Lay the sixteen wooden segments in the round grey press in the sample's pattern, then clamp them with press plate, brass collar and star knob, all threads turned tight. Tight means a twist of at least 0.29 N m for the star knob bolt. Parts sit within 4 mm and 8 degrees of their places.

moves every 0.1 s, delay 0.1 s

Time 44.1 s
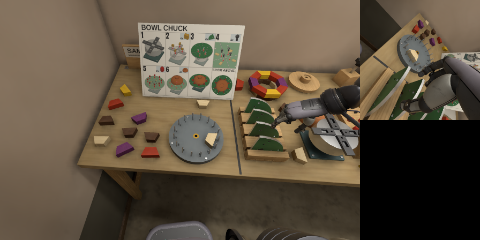C554 R582606317499600501402499520036t512506605i512573605m505537562r492534555e610573243 E494554

R554556490500493499500
R542556492500494499500
R532549494500495499500
R521537496
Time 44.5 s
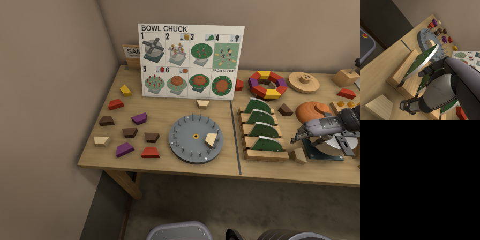C554 R602623314499600501401499511036t512506605i512573605m505537562r492534555e610573243 E494554

R512526498500498499500
R506514498
R502506499
hold
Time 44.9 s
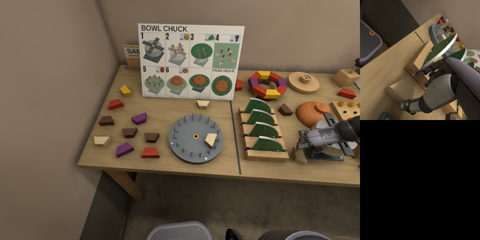C554 R608633313499600500400499508036t512506605i512573605m505537562r492534555e610573246 E494554

hold
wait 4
R499498501
hold
hold
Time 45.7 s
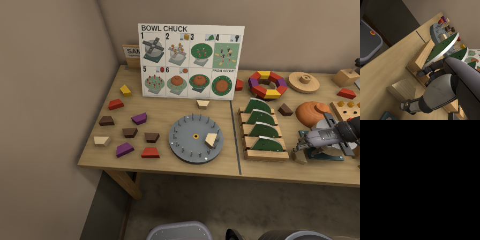C554 R608634313500600500400500508036t512506605i512573605m505537562r492534555e610573246 E494554

hold
R499486500t500503500i500496500
R499471500
R498452500t500503500i500496500
R498442499t500503500i500495500
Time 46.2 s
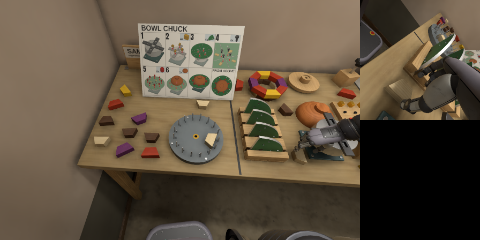C554 R608630313500600501400500508033t512508605i512570605m505537562r492534555e610573245 E494554

R499443499t500503500
R499452499t500503500
R499470500t500504500
R499485500t500501500i500498500
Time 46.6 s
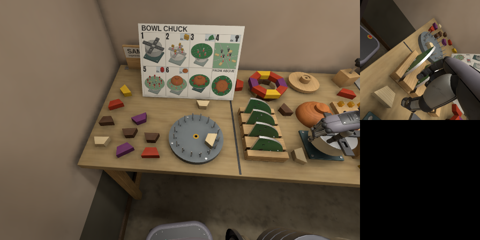C554 R608612313500600501400500508028t512511605i512565605m505537562r492534555e610573244 E494554

Rt501506499i501492499m500500499r500500499
Rt500501500i500499500m500500501r500500501
Rt500501500i500502500m500500501
Rr500500501
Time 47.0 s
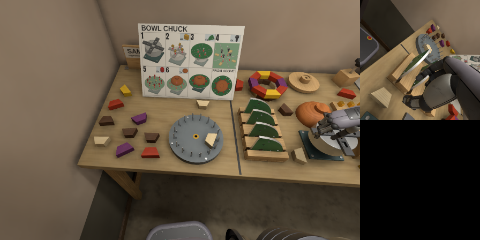C554 R608608313500600501400500508021t513515604i513561605m505537562r492534555e610573244 E494554

B500500505
B500500513
B501501524
B501501533
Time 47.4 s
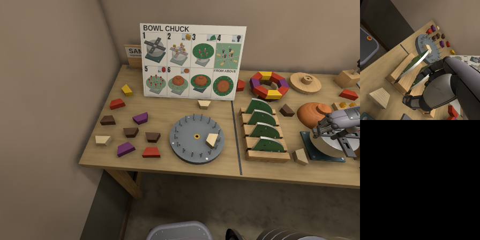C554 R608608313500600501400500508024t513514605i513564605m505537563r492534556e610573245 E494554

R498499501 B501502542
B501502551
B502502559
B502502566
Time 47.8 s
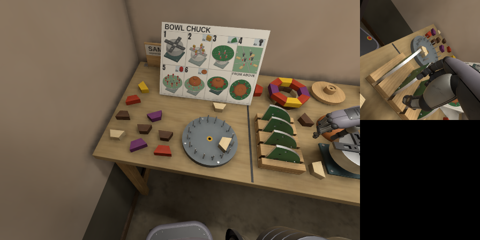C554 R608608313500600500400500508024t513514605i513565605m505537563r492534556e610573244 E494554

B502503572
B502503577
B502503581
B502503584
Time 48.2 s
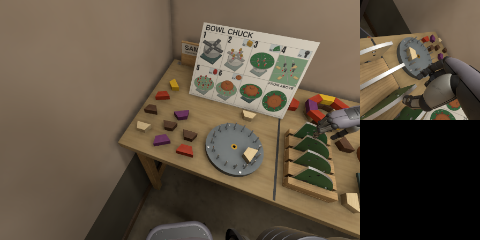C554 R608608313500600500400500508024t513514605i513565605m505537563r492534556e610573244 E494554

B502503585
B502503586
B502503585
B502503583
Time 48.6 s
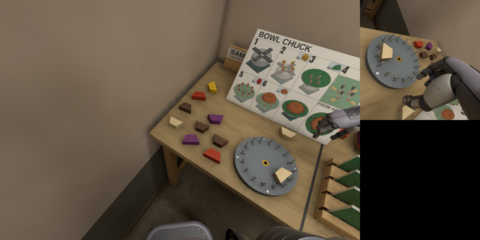C554 R608608313500600500400500508024t513514605i513565605m505537563r492534556e610573244 E494554

B502503579
B502503574
B501502569
B501502563
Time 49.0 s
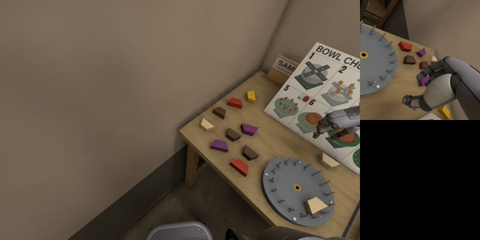C554 R608608313500600500400500508024t513514605i513565605m505537563r492534556e610573244 E494554

B501502556
B502502547
B501501538
B501501529
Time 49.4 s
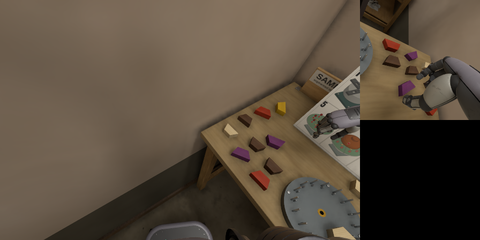C554 R608608313500600500400500508024t513514605i513565605m505537563r492534556e610573244 E494554

B500500519
B500500509
hold
hold
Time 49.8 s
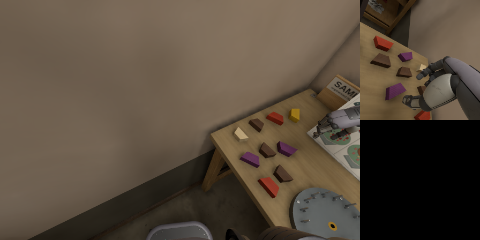C554 R608608313500600500400500508024t513514605i513565605m505537563r492534556e610573244 E494554

hold
hold
R490503511500494500500
R481507523500487500500
R470515536500480500500
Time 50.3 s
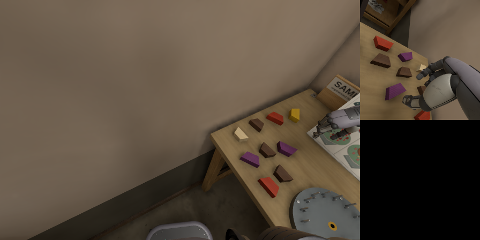C554 R607608314500600501400500507024t513514605i513565605m505537563r492534556e610572245 E494554

R465522542500476499500
R463528545500474499500
R463531545500474500500
R463534544500474500500
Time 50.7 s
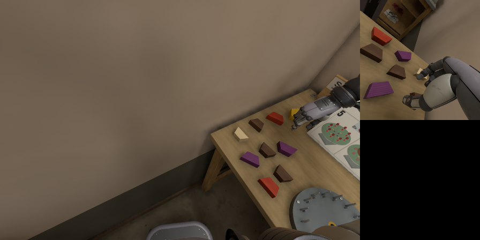C554 R597615326500600500402500481024t513514605i513565605m505537563r492534556e607570262 E494554

R464535542500475500500
R469532536501478499500
R475528529501483499500
R482521519501488499500
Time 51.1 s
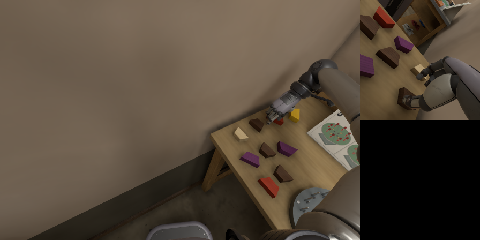C554 R585626341500600499412499453024t513514605i513565605m505537563r492534556e595572283 E494554

R488516511500492500500
R494509505
hold
R499500500
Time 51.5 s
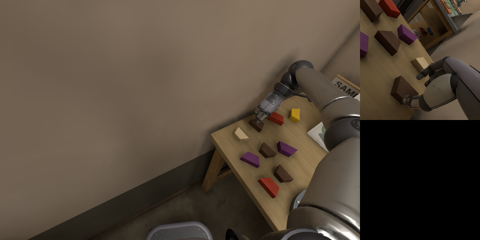C554 R580633346500600499418499443024t513514605i513565605m505537563r492534556e588575291 E494554

hold
hold
R499506499501500499500t500506500i500495500
R500514499501499499500
R500520499t500506500i500495500
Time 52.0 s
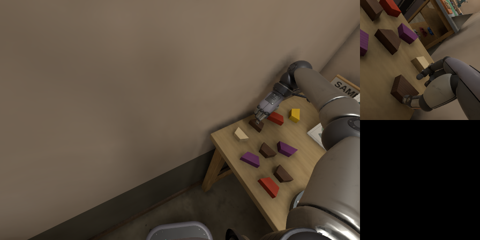C554 R580634347500600500418500443022t513515605i513564605m505537563r492534556e587575292 E494554

R500520499t500505500i500495500
R499515499t500505500i500495500
R499509499t500503499i500497499
Rt501510498i502490498m500500498r500500498
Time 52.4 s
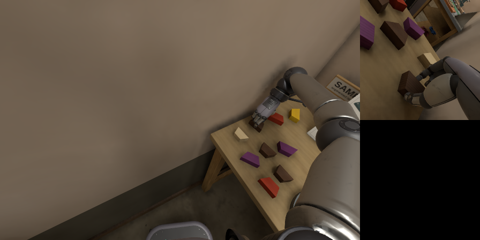C554 R581640347501600500419501442017t513519605i512560606m506537563r492534556e586578293 E494554

Rt501511497i502489497m500500497
Rt501513497i502488497r500500497
Rt501514497i501487497m500500497
Rt501515496i501486497m500500497r500500498
R499499499t501516496r500500498
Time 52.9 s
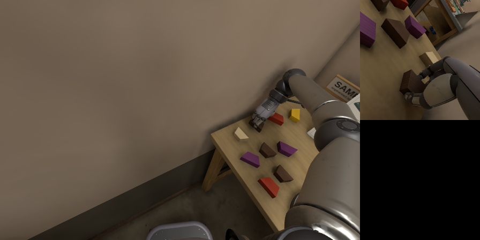C554 R580641347500600500419501442016t513520605i513559605m506537560r492534553e586578293 E494554

R499494499t501517495i502484496m500500497r500500498
R499487499
R499480499t502518495i503482495m500500497r500500498e506496494
R499475497e508493493
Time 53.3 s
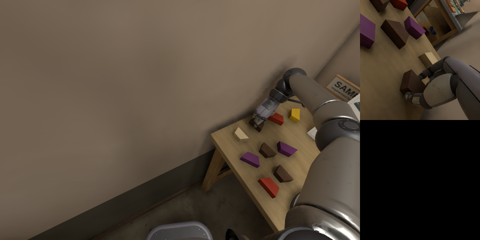C554 R580640346501600500419501442015t513520604i512559605m506537556r492534551e586577292 E494554

R494473485
R486471470t501518495m500501498r500501498
R475470453
R466470444
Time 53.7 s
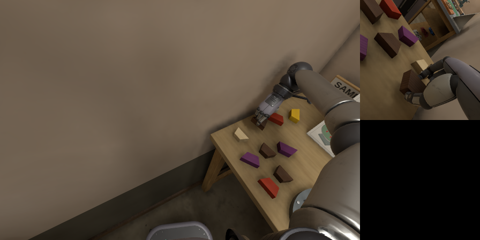C555 R579632343501600500419501442015t513520604i513559605m506537554r492534549e592574286 E494554

R464474445
R467481453r500501499
R475489465
R482496476
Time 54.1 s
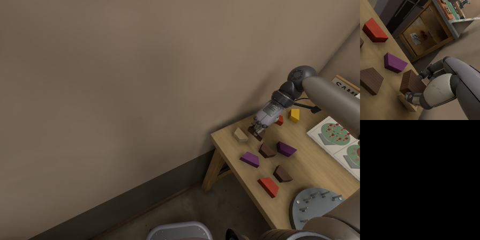C554 R568623325501600501419502442015t513520604i513559605m506538552r492535548e603571271 E494554

R489499487
hold
hold
hold
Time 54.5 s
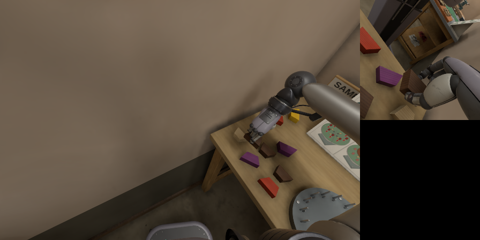C554 R564622319501600501419501442015t513521604i513559605m506538552r492536547e605571267 E494554

hold
B500499496
B498494485
B497488468
B495483452
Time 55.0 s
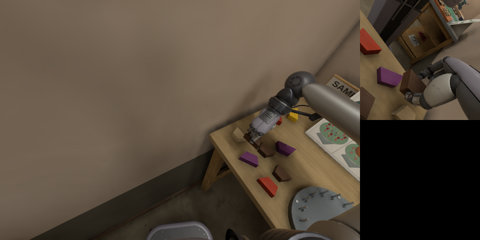C555 R564622319501600500419501442015t513521604i513559605m506538552r492536547e606571266 E494554

B493479439
B491475432
B491474428
B492475430
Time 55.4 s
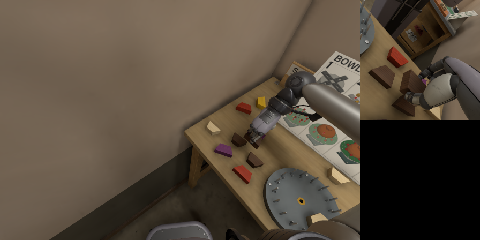C554 R564622319501600500419501442015t513521604i513559605m506538552r492536547e605571266 E494554

B493478436
B494482448
B496487463
B498493480
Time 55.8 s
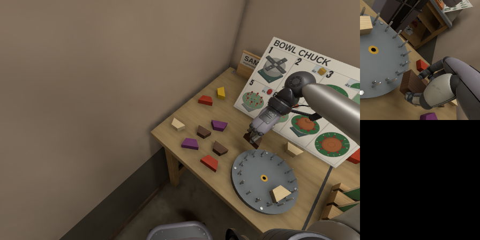C554 R563622319500600500419500442015t513521604i513559605m506538552r492536547e604571267 E494554

hold
hold
hold
hold
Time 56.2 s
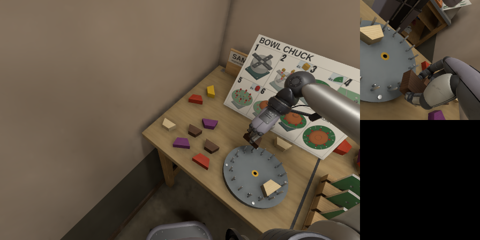C554 R563622319501600500419501442015t513521604i513559605m506538552r492536547e605571267 E494554

hold
hold
hold
R498496486500493500500
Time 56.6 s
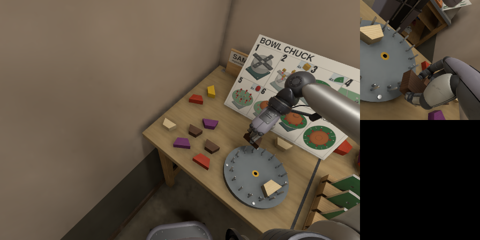C554 R564622319501600500419501442015t513521604i513559605m506538552r492536547e605571267 E494554

R497493471500486500500
R495493454500477500500t503518495
R494496445500472500500
R494501440500469500500
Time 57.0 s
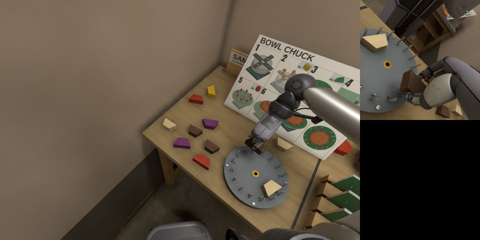C554 R563621311500600501427501432015t513520604i513559605m506538552r492536547e606571262 E494554

R494505440499469500500
R495508446499473500500
R496509456499478500500
R497509468499484500500
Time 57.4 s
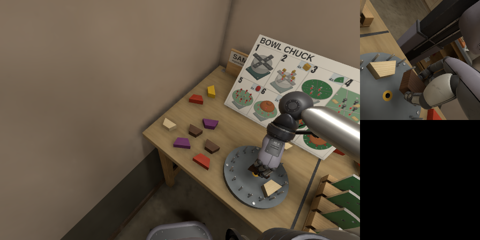C554 R561622292500600501455501411015t514520605i513559605m506538552r492536547e609572253 E494554

R497509480499489500500
R498506490
hold
hold
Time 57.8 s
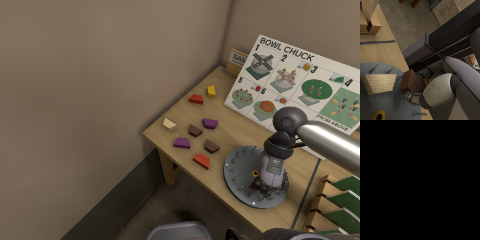C554 R561625283500600500469500405015t514520605i513559605m506538552r492536547e610573250 E494554

hold
R500506500499498501500t500518495
R500513500499497502500
R500522500499497502500
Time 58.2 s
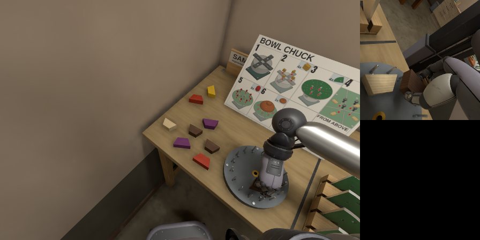C554 R561626283499600500471499404015t513520604i513559605m506538552r492536547e610573250 E494554

R500525500
R499522500
R499515499
R499509499
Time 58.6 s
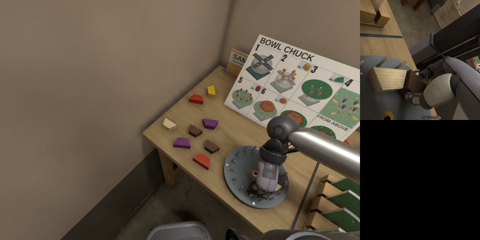C554 R561634283498600499473498404015t513520604i513559605m506538552r492536547e609574251 E494554

R500505499
hold
hold
R499500499
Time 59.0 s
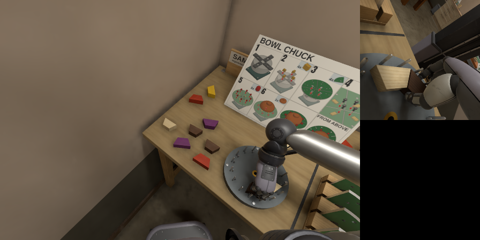C554 R561636283498600499473498404015t513520604i513559605m506538552r492536547e609574251 E494554

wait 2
R499499499t501509498i501491498
Rt500501500i500501500
R499498499t500499500i500502500
R499496500t499498500i500503500
R499492500t499497500i500503500
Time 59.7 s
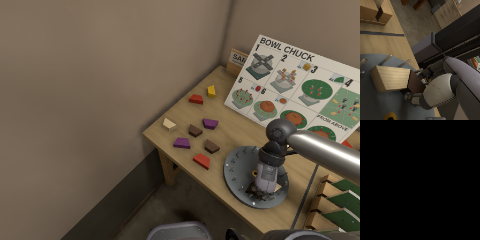C554 R561636283498600499473499404018t513519605i513561606m506538552r492536547e609574251 E494554

R499488500t500492500i500507500m500499502r500499502
R499483500t500488500i500510500m500499506r500499504
R497478502m500498506r500498505
R487475510500501499500t500495500m500499506r500499505
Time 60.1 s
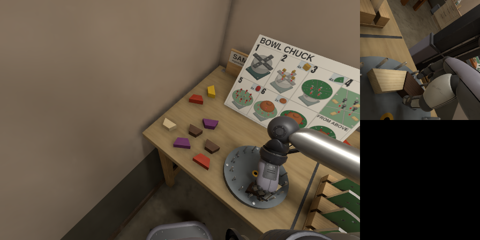C554 R561633283498600499473499404028t513511605i513568606m506537555r492535549e609574250 E494554

R475474521500503499500m500500504r500499504
R460478534500506499500m500501503r500500503
R450483543500507500500
R444489548500508500500e474493566
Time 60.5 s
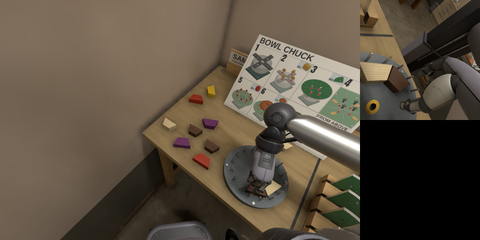C554 R555624288499600499470499405035t513506605i513572606m506536561r492534554e608572259 E494554

R441494550500508500500e467496565
R440500551500509500500
R440504551501509500500
R440507550501509500500
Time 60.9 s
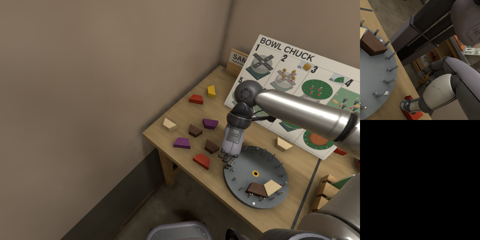C554 R536622305499600499461499408036t513506605i513572606m506537562r492534555e597570281 E494554

R441509550501508500500
R441510550501508500500e446506542
R441512550501508500500e442509538
R441514550501509500500e438511532
